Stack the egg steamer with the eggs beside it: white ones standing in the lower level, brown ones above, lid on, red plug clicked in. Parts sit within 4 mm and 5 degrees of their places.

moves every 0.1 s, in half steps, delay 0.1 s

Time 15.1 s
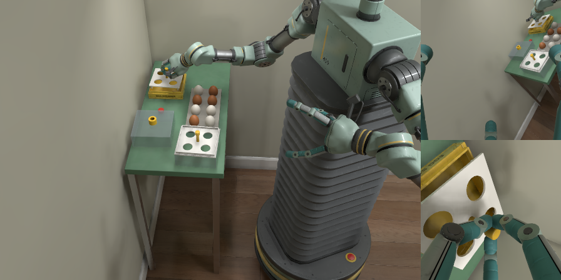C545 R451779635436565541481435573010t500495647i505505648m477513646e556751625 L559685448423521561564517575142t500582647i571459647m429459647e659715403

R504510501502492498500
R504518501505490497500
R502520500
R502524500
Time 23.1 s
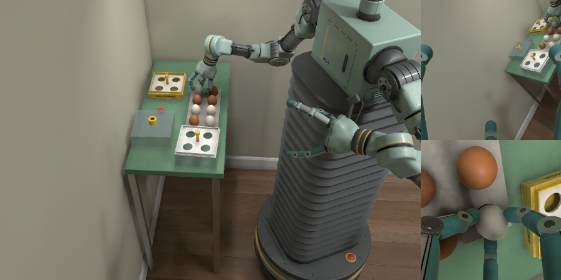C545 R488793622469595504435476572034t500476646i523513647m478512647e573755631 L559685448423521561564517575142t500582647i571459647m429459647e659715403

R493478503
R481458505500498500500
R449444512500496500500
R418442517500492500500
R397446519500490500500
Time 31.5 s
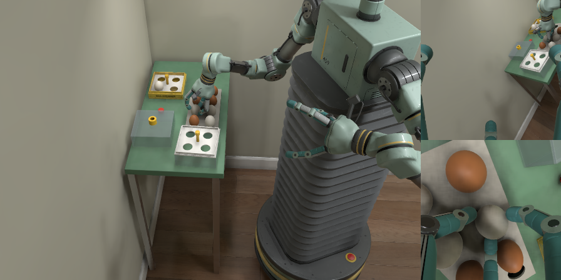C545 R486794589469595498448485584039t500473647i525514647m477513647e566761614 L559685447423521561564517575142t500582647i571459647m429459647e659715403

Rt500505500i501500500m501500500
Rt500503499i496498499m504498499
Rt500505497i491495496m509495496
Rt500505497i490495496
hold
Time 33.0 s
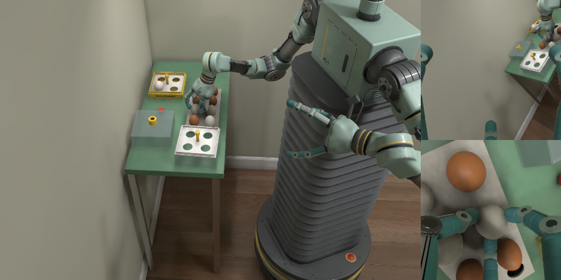C545 R486793589469595498448485584035t500475646i523514646m478512647e566761614 L559685447423521561564517575142t500582647i571459647m429459647e659715403

R481418531500502500500
R464416559e444468521
R444436590t500506498i491495497m510496496e444460533
R433464606t500507497i490494496m511495495e449458540
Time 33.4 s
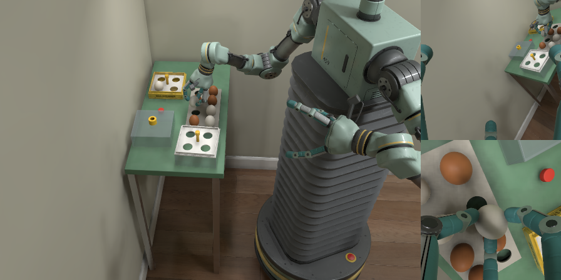C545 R483782593469595499449485584035t500475646i523514646m478512647e560758615 L559685447423521561564517575142t500582647i571459647m429459647e659715403

R427486618t500508497i489494496m512495495e453456541
R427500622
R427514620500500500500
R432528612
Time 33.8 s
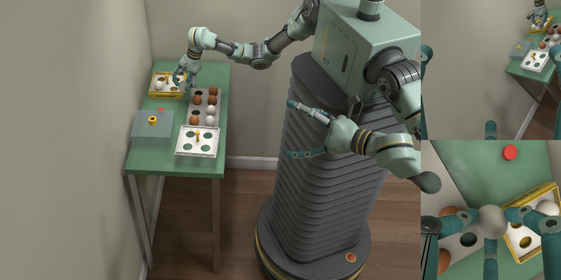C545 R471779612470595498449485585035t500476646i523513646m479512646e552751622 L559685448423521561564517575142t500582647i571459647m429459647e659715403

R449544587
R466550557502502500500
R485538528
R496520510
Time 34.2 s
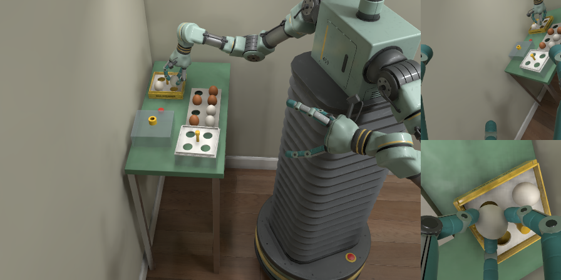C545 R461785628471596498449486585035t500476646i523513646m479512646e547745626 L559685448423521561564517575142t500582647i571459647m429459647e659715403

hold
hold
R502498500
hold
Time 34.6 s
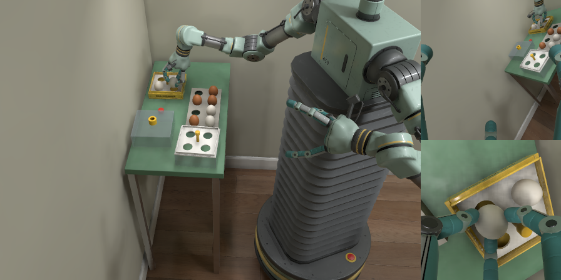C545 R460788629470596499449485585035t500476646i523513646m479512646e547745626 L559685448423521561564517575142t500582647i571459647m429459647e659715403

hold
R500504500
R500510498
R500516498
R500518498
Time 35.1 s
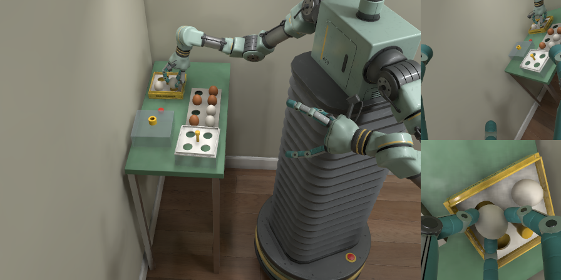C545 R460789629470596499449485585035t500476646i523513646m479512646e547745626 L559685448423521561564517575142t500582647i571459647m429459647e659715403

R500518498
R502518500
R502510500
hold
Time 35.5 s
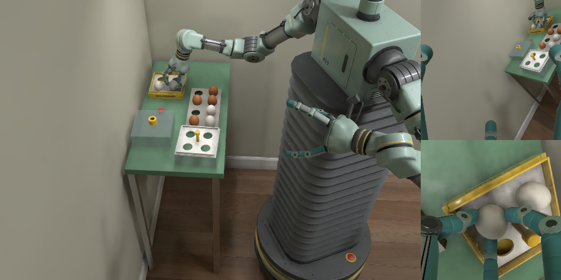C545 R459793629470596499449485585035t500476646i523513646m479512646e547745625 L559685448423521561564517575142t500582647i571459647m429459647e659715403

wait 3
Rt500506498i492496497m509496496
Rt500502499i497499499m503499499
Rt500499500i501500500m499500500
Rt500498500i502501500m498501500
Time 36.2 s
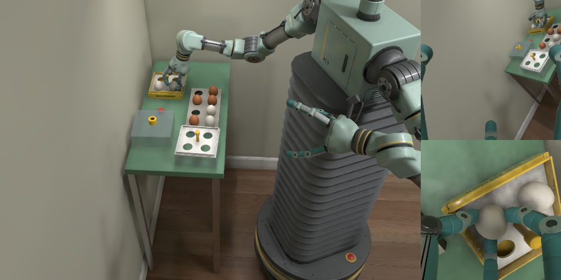C545 R460793629470596499449485585037t500475646i524514646m478513646e547746625 L559685448423521561564517575142t500582647i571459647m429459647e659715403

Rt500498500i502501500
hold
R502494500
R508474499i499499500
R515452492
R536436469497502504500t500499500m499501500
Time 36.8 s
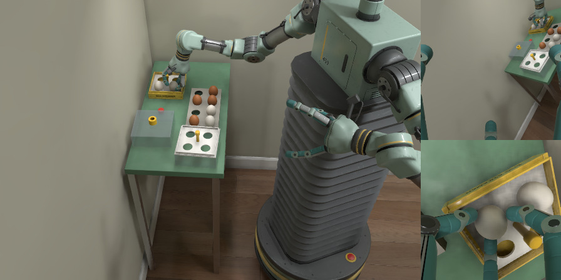C545 R460792629470596499449485585040t500473646i526515646m476513646e547746625 L559685448423521561564517575142t500582647i571459647m429459647e659715403

R554434442497504506500i500501500
R571450417495506507500t500498500
R577466403496508510500
R580482396494508509500
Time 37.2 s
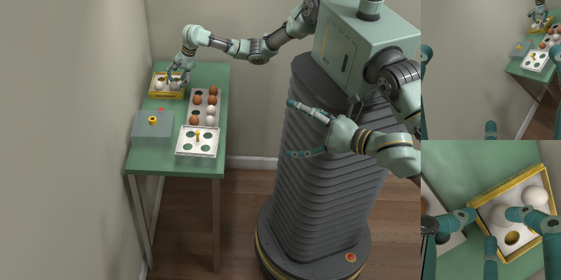C545 R467782621468595498451485586041t500472646i525515646m475514647e553749625 L559685448423521561564517575142t500582647i571459647m429459647e659715403

R579490394494508509500e557552451
R579494392495508507500
R579494392497508508500
R579494394497508508500
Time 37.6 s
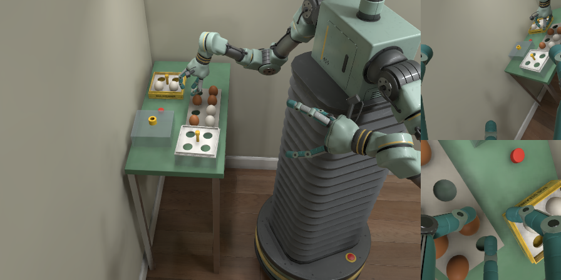C545 R480780602462593498457485589042t500471646i525515646m475514647e563758618 L559685448423521561564517575142t500582647i571459647m429459647e659715403

R579496394497508508500
R579500394494508509500
R576508399495506507500
R562518419495506505500
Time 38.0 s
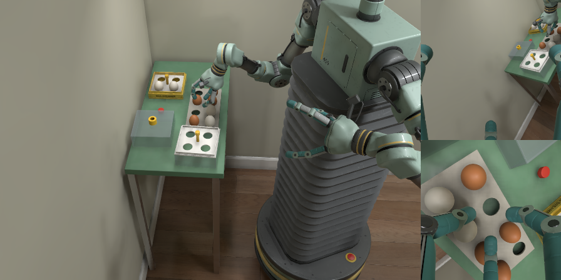C545 R494780584457590498462484591042t500471646i525515646m475514647e573765607 L559685447423521561564517575142t500582647i571459647m429459647e659715403

R544526443497504504500
R525522470
hold
hold
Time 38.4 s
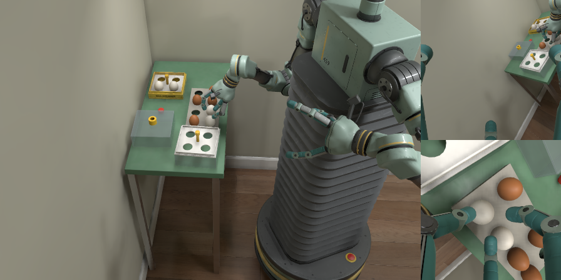C545 R502783572455589498465485592042t500471646i525515646m475514647e582769600 L559685447423521561564517575142t500582647i571459647m429459647e659715403

hold
hold
hold
R500514502
R496530501
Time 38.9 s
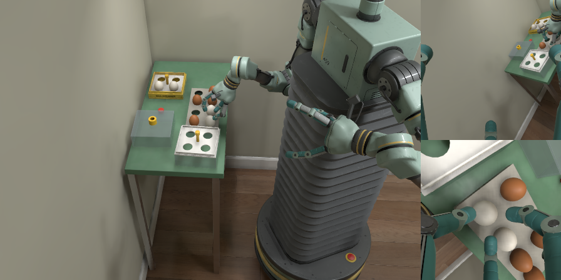C545 R503784572455589497465485592042t500471646i525515646m475514647e582769600 L559685447423521561564517575142t500582647i571459647m429459647e659715403

R495544503
R495546503
R497540504e508494526
R497530504e505494521
